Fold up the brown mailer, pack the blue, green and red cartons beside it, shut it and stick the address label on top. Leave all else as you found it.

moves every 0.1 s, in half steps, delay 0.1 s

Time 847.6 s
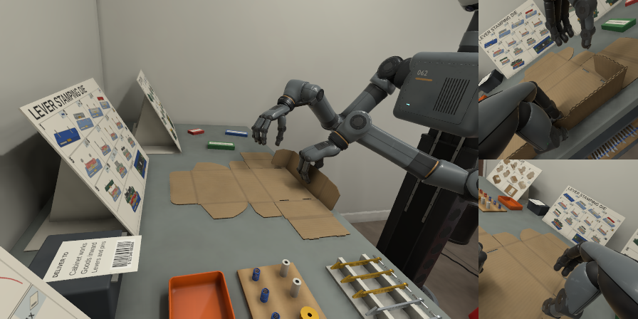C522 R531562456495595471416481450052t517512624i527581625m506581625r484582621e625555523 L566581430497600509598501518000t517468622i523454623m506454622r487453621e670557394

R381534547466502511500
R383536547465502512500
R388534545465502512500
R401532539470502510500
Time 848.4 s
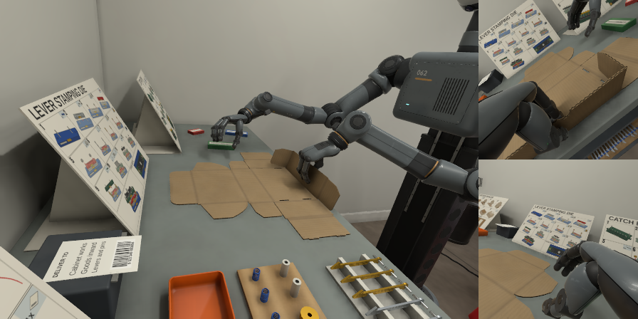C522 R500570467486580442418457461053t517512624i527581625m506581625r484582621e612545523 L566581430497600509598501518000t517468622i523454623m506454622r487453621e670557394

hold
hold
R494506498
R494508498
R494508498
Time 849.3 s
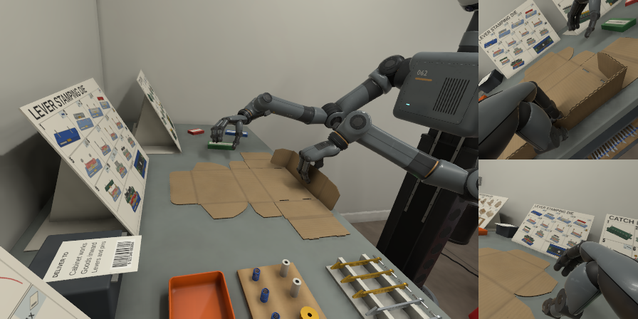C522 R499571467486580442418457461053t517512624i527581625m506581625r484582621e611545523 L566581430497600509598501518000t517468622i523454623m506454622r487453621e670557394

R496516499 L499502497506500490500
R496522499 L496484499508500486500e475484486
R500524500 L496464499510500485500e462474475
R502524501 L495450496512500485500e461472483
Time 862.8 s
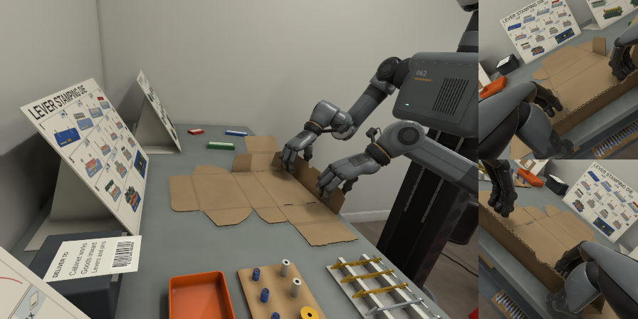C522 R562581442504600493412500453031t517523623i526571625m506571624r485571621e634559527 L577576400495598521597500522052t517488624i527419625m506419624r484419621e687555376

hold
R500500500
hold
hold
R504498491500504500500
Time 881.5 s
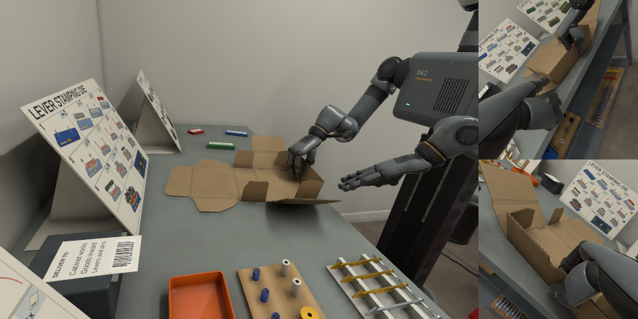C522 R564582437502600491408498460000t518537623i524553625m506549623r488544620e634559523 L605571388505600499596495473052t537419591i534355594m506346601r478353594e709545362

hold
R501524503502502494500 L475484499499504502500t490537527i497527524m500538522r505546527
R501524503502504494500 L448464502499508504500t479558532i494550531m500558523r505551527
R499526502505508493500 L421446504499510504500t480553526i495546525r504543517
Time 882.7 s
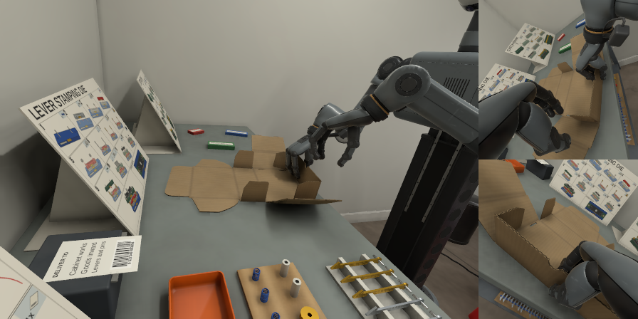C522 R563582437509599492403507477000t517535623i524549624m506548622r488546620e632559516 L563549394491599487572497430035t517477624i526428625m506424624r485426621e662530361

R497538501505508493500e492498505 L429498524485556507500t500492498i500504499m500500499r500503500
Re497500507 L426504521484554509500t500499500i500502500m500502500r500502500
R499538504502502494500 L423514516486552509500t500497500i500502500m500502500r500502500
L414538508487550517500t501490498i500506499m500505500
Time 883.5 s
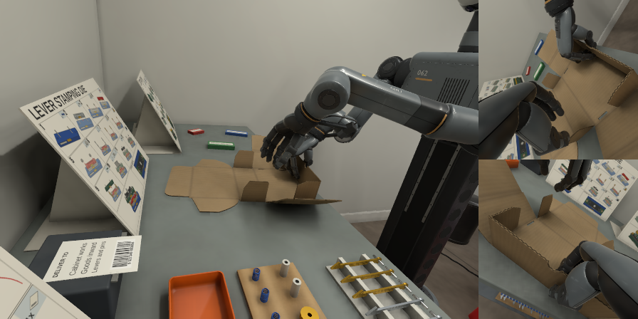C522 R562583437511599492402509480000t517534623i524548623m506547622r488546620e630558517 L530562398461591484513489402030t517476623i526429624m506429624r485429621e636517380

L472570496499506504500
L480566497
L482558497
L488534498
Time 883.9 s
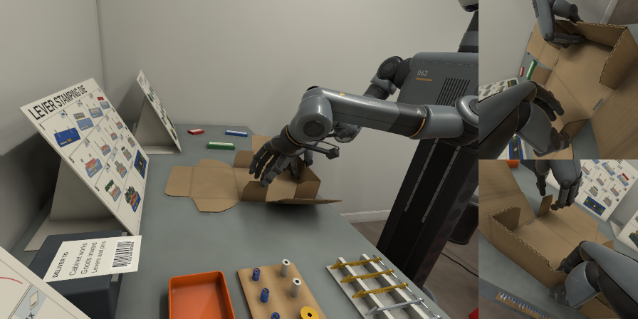C522 R562583437511599492402509480000t517534623i524548623m506547622r488546620e630558517 L526575398459590485511488401031t517477623i526429624m506429624r485429621e631515389

hold
hold
hold
L494506500
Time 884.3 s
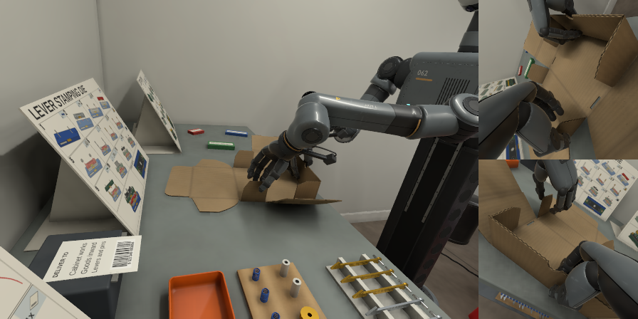C522 R562583437511599492402509480000t517534623i524548623m506547622r488546620e630558517 L526576398459590484511488401031t517477623i526429624m506429624r485429621e631515389

hold
Lt500496500i500504500m500504500r500504500
hold
Li500504500m500504500r500504500
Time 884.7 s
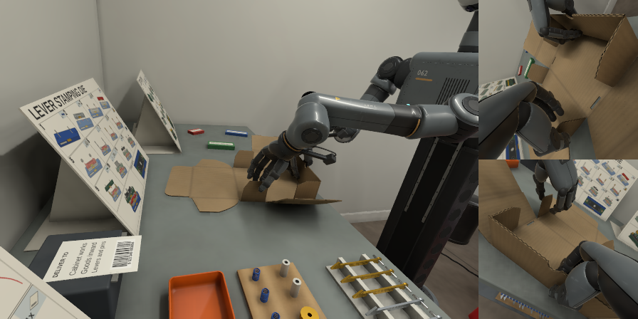C522 R562583437511599492402509480000t517534623i524548623m506547622r488546620e630558517 L526576398459590484511488401026t517474623i525432624m506432624r486432621e631515389

Lt500497500i500504500m500504500r500504500
Lt500497500i500504500m500504500r500504500
Li500504500m500504500r500504500
Lt500497500i500504500m500504500r500504500
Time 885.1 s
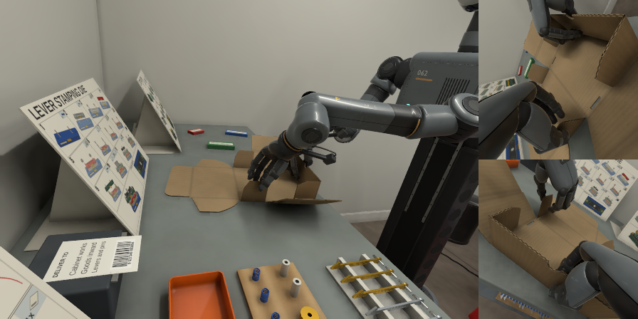C522 R562583437511599492402509480000t517534623i524548623m506547622r488546620e630558517 L526576398459590484511488401018t517471623i525436624m506436624r486437621e631515389

Lt500497500i500504500m500504500r500504500
Lt500497500i500504500m500504500r500504500
Lt500496500i500504500m500504500r500504500
Lt500496500i500504500m500504500r500504500
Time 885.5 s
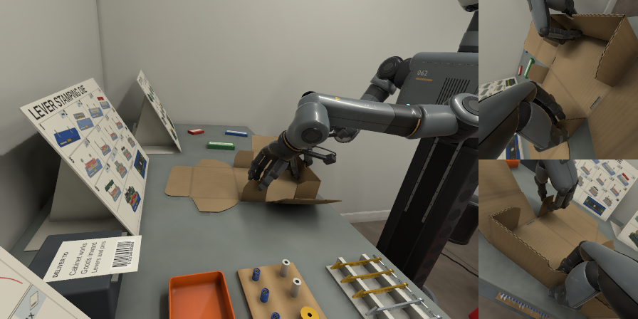C522 R562583437511599492402509480000t517534623i524548623m506547622r488546620e630558517 L526576398459590484511488401010t517468623i525441624m506441624r486442621e631515389

Lt500496500i500504500m500505500r500504500
Lt500496500i500505500m500505500r500504500
Lt500496500i500505500m500505500r500504500
Lt500496500r500503500
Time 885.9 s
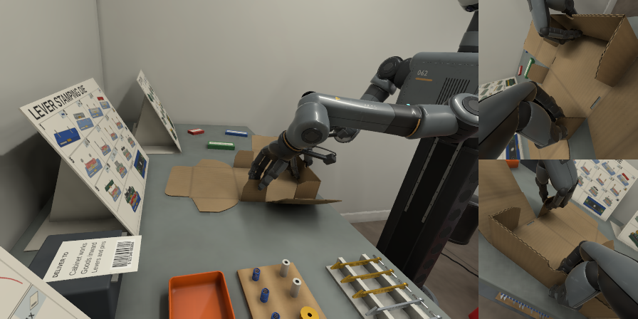C522 R562583437511599492402509480000t517534623i524548623m506547622r488546620e630558517 L526576398459590484511488401001t517464624i524446625m506447625r487446621e631515389

Lt500494498i500503498m500501499r500505500
Lt502482493i499509496m500504497
Lt504472486i499515492m500507495
Lt504470485i499516492m500508495r500505498
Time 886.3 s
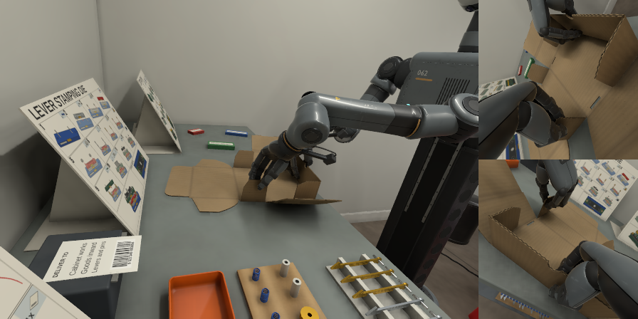C522 R562583437511599492402509480000t517534623i524548623m506547622r488546620e630558517 L526576398459590484511488401000t517462623i524447624m506448624r487449622e631515389

Li499517492m500509496r500506497
hold
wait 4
L492508499
hold
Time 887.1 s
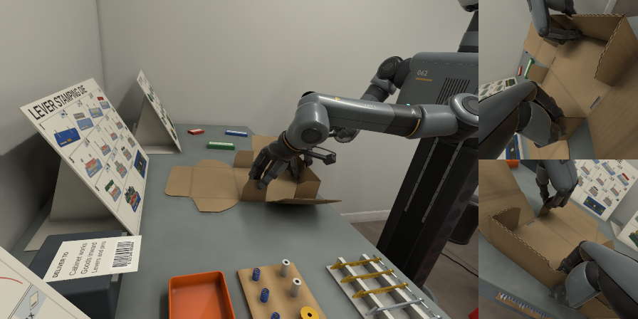C522 R562583437511599492402509480000t517534623i524548623m506547622r488546620e630558517 L526576398459590484511488401000t517461623i524448624m506448624r487449621e630515390

hold
hold
L499506497500498500500
L508504501500498504500
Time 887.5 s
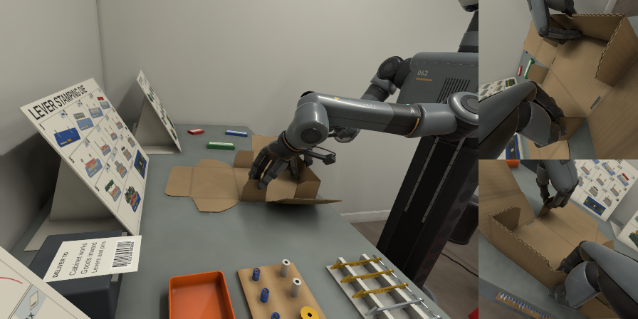C522 R562583437511599492402509480000t517534623i524548623m506547622r488546620e630558517 L526576398459590484511488401000t517461623i524448624m506448624r487449621e631516389

L520504503502500516500
L532504506504502527500
L540508507506502534500
L541514509507502537500
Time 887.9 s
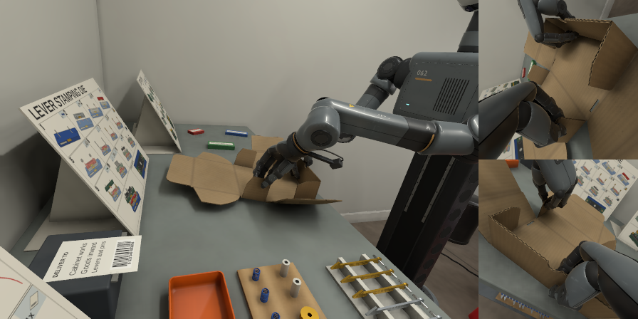C522 R562583437511599492403510480000t516534623i523547623m506547621r488546620e630558517 L531575399445582486511491401000t516462623i524448624m506448624r487449621e646530376

R499534504 L540522513509502538500t506470486i499515493m500508496
L540528513507502537500
L537536510505500536500
L533542508503500531500
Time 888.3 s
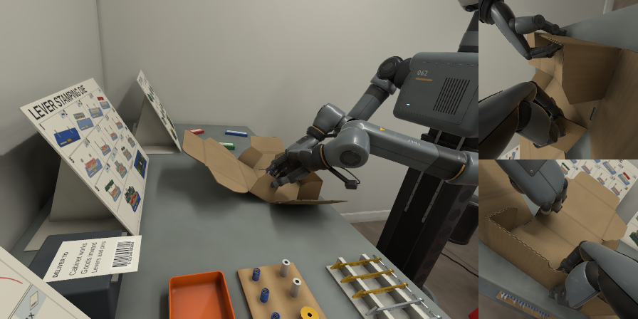C522 R563583437512599492403510480000t516533623i523546623m506546621r488546620e630558517 L538576402423563490511498401000t514462623i524449624m506448624r487447622e664543372

L523544507502500518500t510470486i499514494r501509496
L512542502
L504540500504500491500
L499538497505500482500t512470486i499515493
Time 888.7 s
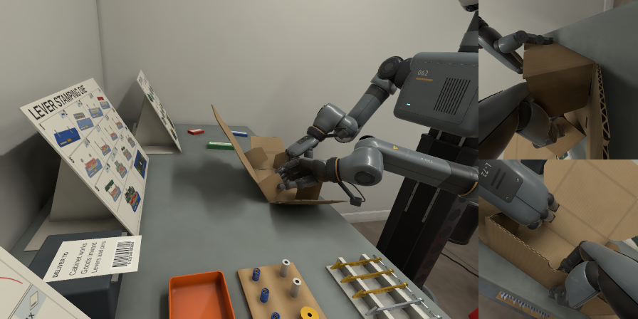C522 R563583437511599492403509480000t516533623i523547623m506547621r488546620e630558516 L542579403415552490512500401000t512462623i524448624m506448624r487447622e670547372

L495538496504500478500t508470486i499516491r500506497
L493540495503500480500
L495540496502500484500
hold
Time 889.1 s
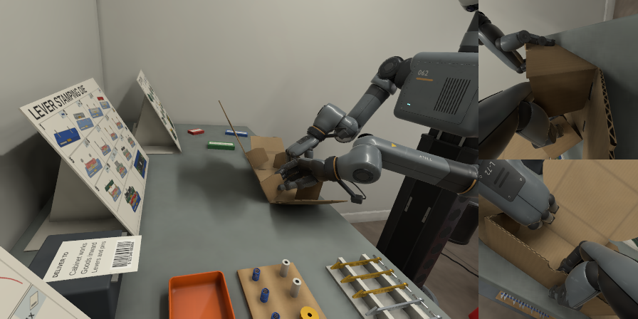C522 R563583437511599492402509480000t516533623i523547623m506547622r488546620e630558517 L542580404420559490512500401000t511460622i524446624m506447625r487447622e668545372

hold
L493536495501502492500
hold
hold
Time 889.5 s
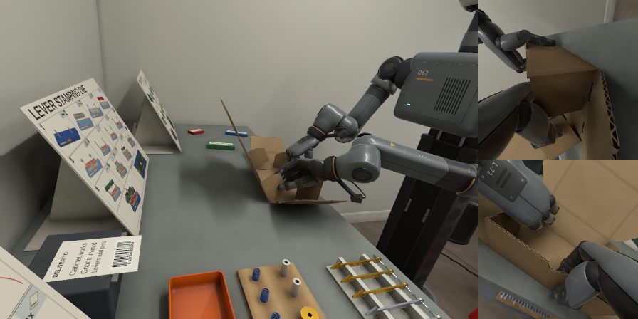C522 R563583437511599492402509480000t516533623i523547623m506547622r488546620e630558517 L542580404420559490512500401000t510460622i524446624m506447625r487447622e667545372

L491508496501500498500
hold
hold
hold
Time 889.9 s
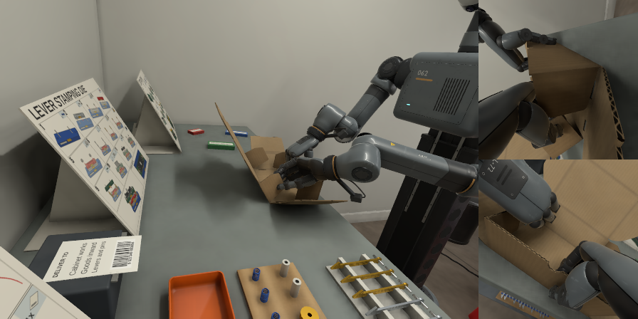C522 R563583437511599492403510480000t516533623i523546623m506547621r488546620e630558517 L542579403420559490513500401000t511460622i524446624m506447625r487446622e667545372

hold
L494506500500500500500
hold
L494508500
hold
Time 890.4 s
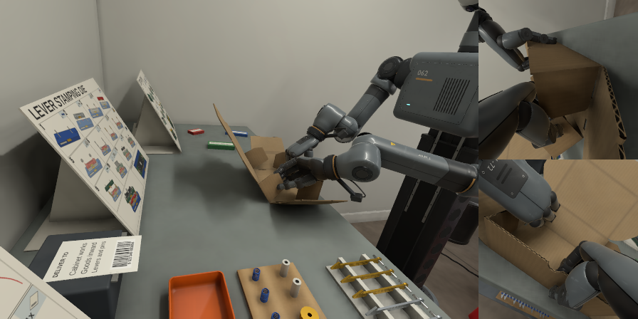C522 R563583437511599492403510480000t516533623i523546623m506547621r488546620e630558517 L542579403420559490513500401000t511460622i524446624m506447625r487446622e667545372

L494506500
hold
hold
L496506500500500500500t508473487i499517492m500510494r501508496
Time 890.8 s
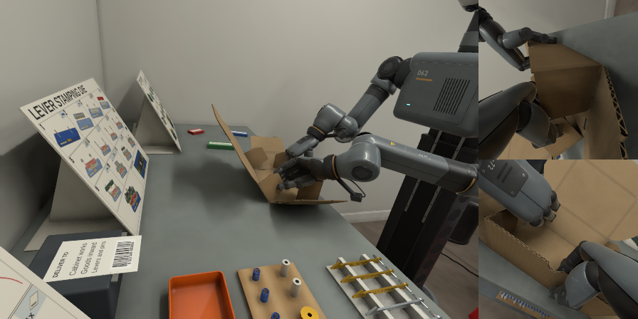C522 R563583437511599492403510480000t516533623i523546623m506547621r488546620e630558517 L542579403420559490513500401000t511460622i524447624m506447625r487446622e667545372

Lt507476490i499514494m500508495r501507497
Lt503490497i500506498m500504498r500503499
Lt500501500i500499500m500499500r500499500
Lt500501500i500499500m500499500r500499500
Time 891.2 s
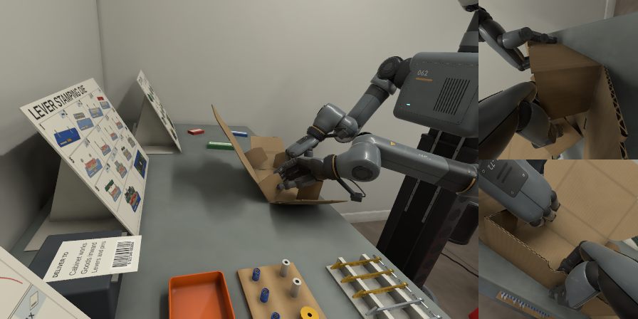C522 R563583437511599492403510480000t516533623i523546623m506547621r488546620e630558517 L542579403420559489513500401000t511461622i524446624m506446625r487446623e667545372

Lt500501500i500498500m500498500r500498500
Lt501501500i500498500m500498500r500498499
L494506498t501503500i500495500m500495500r500497499
Lt504510500i501490500m500489499r499488498
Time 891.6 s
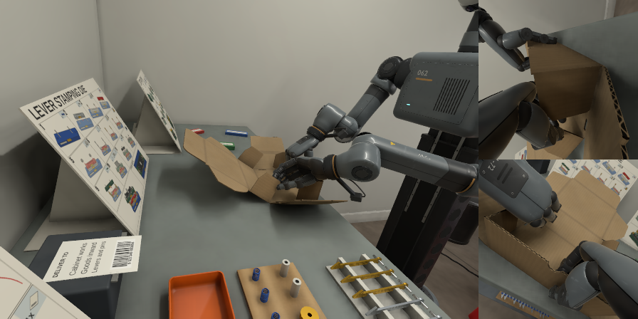C522 R563583437511599492403510480000t516533623i523546623m506547621r488546620e630558517 L542579403420559490513500401004t511464622i524444624m506444625r487443622e667545372

Lt505517500i501487500m500486499r499485499
Lt507517500r499489499
Lt503508500r500496500
Lt501499501i500498500
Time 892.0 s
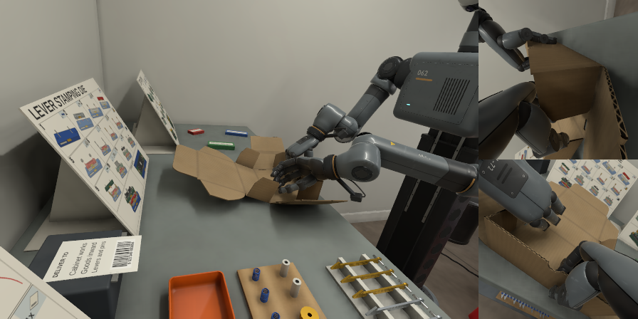C522 R563583437511599492403510480000t516533623i523546623m506547621r488546620e630558517 L542579403420559490513500401034t517481623i526431624m506430624r485429621e667545372

hold
hold
hold
L496516499501502496500
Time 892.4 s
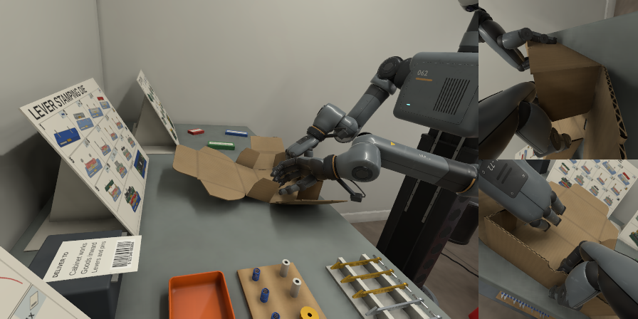C522 R563583437511599492403510480000t516533623i523546623m506547621r488546620e630558517 L542579403420559490513500401032t517478624i526430624m506429624r485429621e667545372

L496524499501502492500
L493490495500502489500t500499500
L487440495502500488500
L492416488503498475500
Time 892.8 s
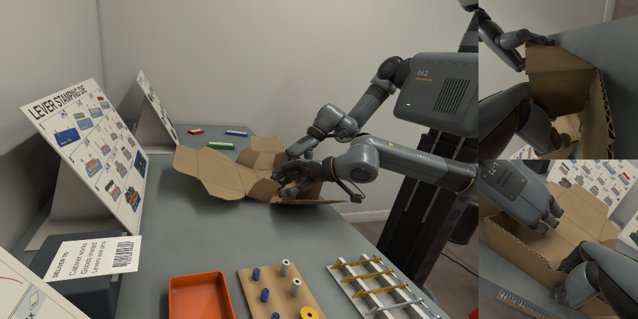C522 R563583437511599492403510480000t516533623i523546623m506547621r488546620e630558517 L542577403423563491512500401031t517477624i526430624m506429624r485429621e665543371

L505416482504496461500
L510428478507496453500
L512440481506496455500
L505464487503496469500
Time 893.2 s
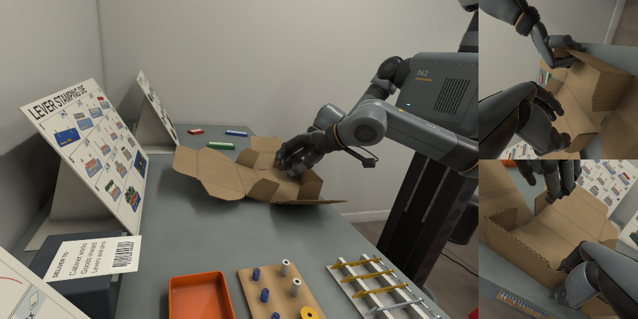C522 R563583437511599492403510480000t516533623i523546623m506547621r488546620e630558517 L544560400442581492514501401031t517477624i526430624m506429624r485429621e656532366

L498488493
hold
hold
hold
hold
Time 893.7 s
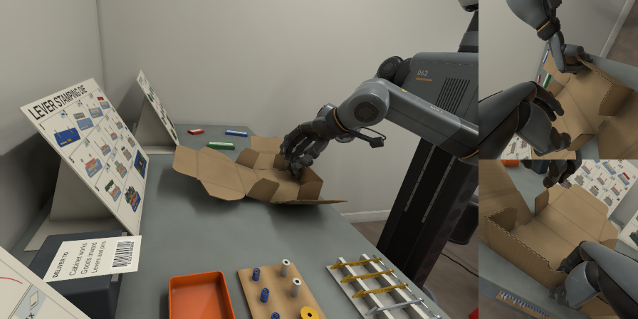C522 R563583437511599492403510480000t516533623i523546623m506547621r488546620e630558517 L546557399450586492516500401031t517477624i526430624m506429624r485429621e655530366

hold
L492508499
hold
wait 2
L468510494493500495500
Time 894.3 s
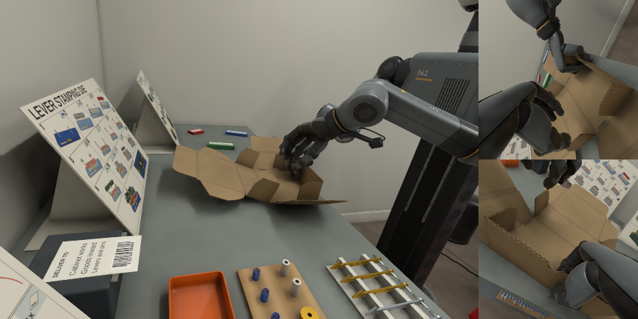C522 R563583437511599492403510480000t516533623i523546623m506547621r488546620e630558517 L545557399450586492516500401031t517477624i526430624m506429624r485429621e655530366

L445520494485500494500
L439536496485500494500
L448552495489500496500
L462564494
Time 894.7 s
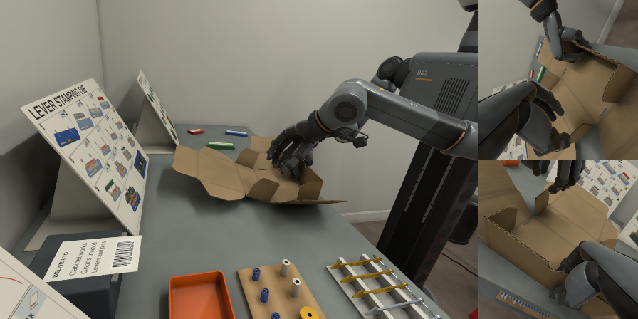C522 R563583437511599492403510480000t516533623i523546623m506547621r488546620e630558517 L535563397453587484516490402031t517477624i526430624m506429624r485429621e645525373

L474568496
L482558497498500499500
L487542499
L492524499
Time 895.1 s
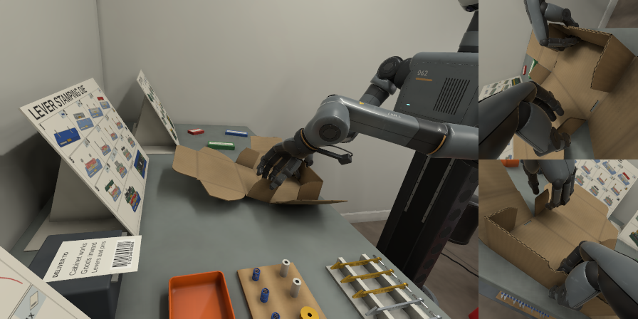C522 R563583437511599492403510480000t516533623i523546623m506547621r488546620e630558517 L532574396453587483516489402031t517477624i526430624m506429624r485429621e642525377

hold
L494506498
hold
Lt500497500i500502500m500502500r500503500
Lt500495500i500504500m500505500r500505500
Lr500505500
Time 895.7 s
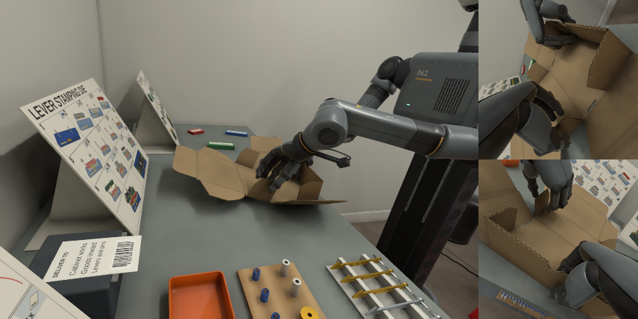C522 R563583437511599492403510480000t516533623i523546623m506547621r488546620e630558517 L532575396453587483516489402028t517476624i526431624m506430624r485431621e642526378

L494506498t500496500i500504500m500505500r500505500
Lt500496500i500504500m500505500r500505500
Lt500496500i500504500m500505500r500505500
Lt500496500i500504500m500505500r500505500
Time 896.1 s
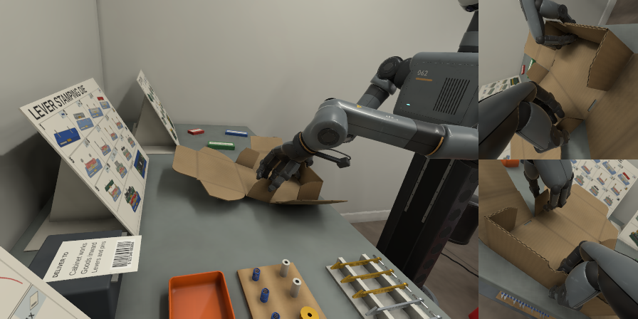C522 R563583437511599492403510480000t516533623i523546623m506547621r488546620e630558517 L532575396453587483516489402017t517470624i525436624m506437624r486437621e642526378

Lt500496500i500504500m500505500r500505500
Lt500496500i500504500m500505500r500505500
Lt500496500i500504500m500505500r500505500
Lt500495500i500504500m500505500r500505500
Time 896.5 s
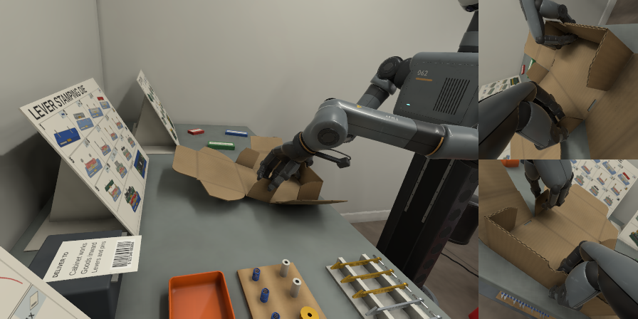C522 R563583437511599492403510480000t516533623i523546623m506547621r488546620e630558517 L532575396453587483516489402007t517466624i525441624m506443625r487443621e642526378

Lt500495500i500504500m500505500r500505500
Lt500495500i500504500m500504500
Lt499500500i500505500m500500499
Lt500493498i500503499m500502499r500503500
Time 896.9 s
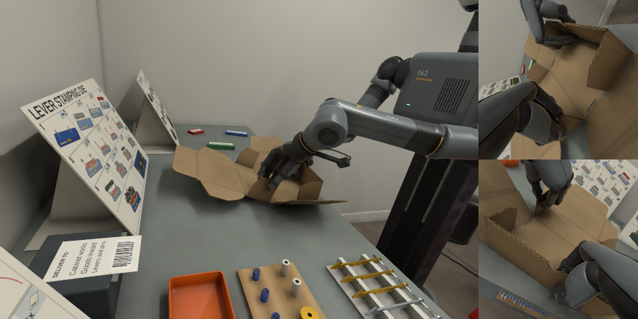C522 R563583437511599492403510480000t516533623i523546623m506547621r488546620e630558517 L532575396453587483516489402000t517463624i524445625m506447625r487448621e642526378

Lt502480492i499508496m500506497
Lt504469486i499513493m500509496
Lt505468484i499515492m500510495r501507497
Li499516493
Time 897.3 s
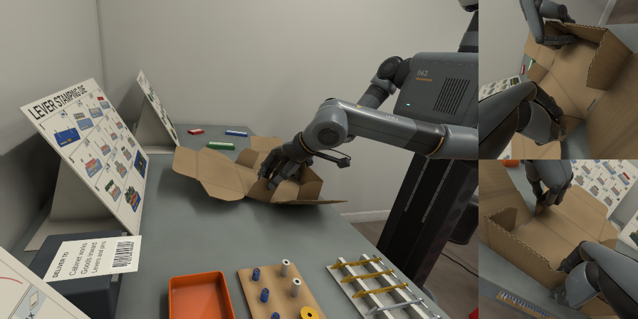C522 R563583437511599492403510480000t516533623i523546623m506547621r488546620e630558517 L532575396453587483515489402000t516461623i524446624m506447625r487449622e642526378

hold
Li499515493
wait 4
L496504499
hold
hold
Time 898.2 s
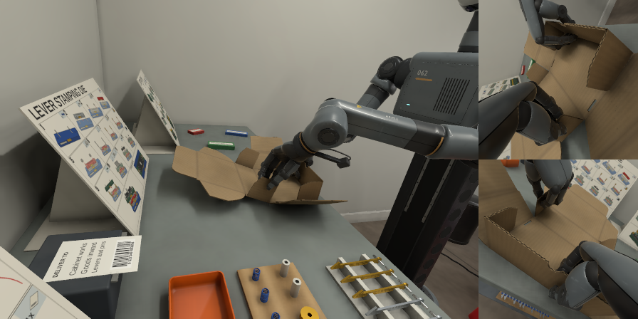C522 R563583437511599492403510480000t516533623i523546623m506547621r488546620e630558517 L532575396453587483515489402000t517461623i524447624m506447624r487449622e642526377

hold
L504508501502500507500
L513510505504500519500r501508496
L523514507504502527500
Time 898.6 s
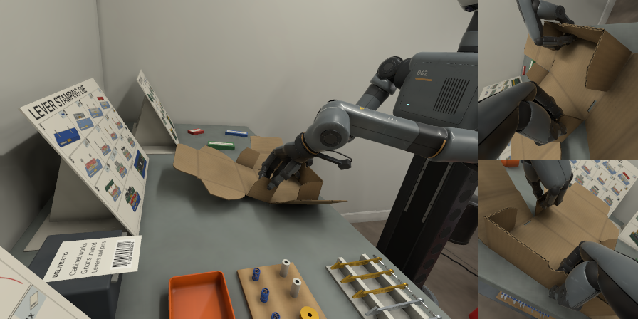C522 R563583437511599492403510480000t516533623i523546623m506547621r488546620e630558517 L534575397447583483515490402000t516461623i524447624m506448624r487449622e646529375

L531518510505502532500
L534524513506500534500
L533530515506500534500
L531536514504502534500
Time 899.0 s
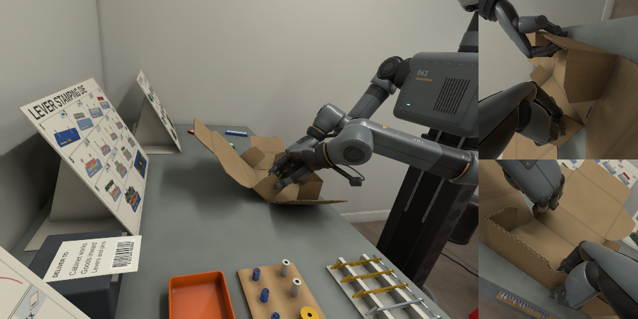C522 R563583437511599492403510480000t516533623i523546623m506547621r488546620e630558517 L540576400427566486516497401000t515462624i524448623m506448624r487449621e662541371

L528540511503500531500t508468484i499513494m500508496r501507496
L523542507503500520500
L514542503502500507500
L504536501502500494500
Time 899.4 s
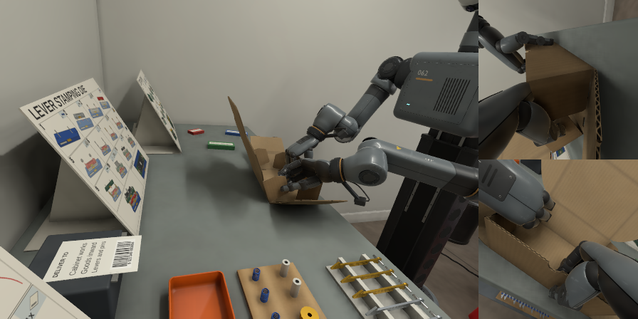C522 R563583437511599492403509480000t516533623i523547623m506547622r488546621e630558517 L545579402415552487515500401000t514461623i524447624m506448624r487448621e673547371

L498534499504500484500t510468485r500507497
L493532497503500480500
L491532496503500480500
L491532496504500484500
